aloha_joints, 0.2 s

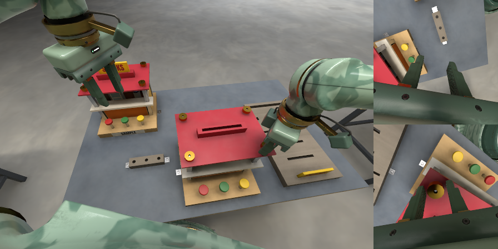R joints 108 46 -101 127 124 -99 45, 381 -168 225, -1 0 -100, -91 41 1, 37. L joints 106 58 -72 126 160 -136 -159, 367 240 356, 0 0 -100, -98 22 0, 42. Torso joints 316. Base. Camera 147 14 583, 59 12 -80, 19 -98 0
[1.856, 1.009, -1.263, 2.201, 2.798, -2.378, -2.783, 0.38, 1.880, 0.801, -1.770, 2.216, 2.156, -1.726, 0.784, 0.34, 0.316, 0.000, 0.000, 0.000]

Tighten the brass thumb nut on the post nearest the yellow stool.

[1.856, 1.009, -1.263, 2.202, 2.798, -2.378, -2.783, 0.38, 1.814, 0.808, -1.695, 2.218, 2.164, -1.795, 0.329, 0.34, 0.316, 0.000, 0.000, 0.000]
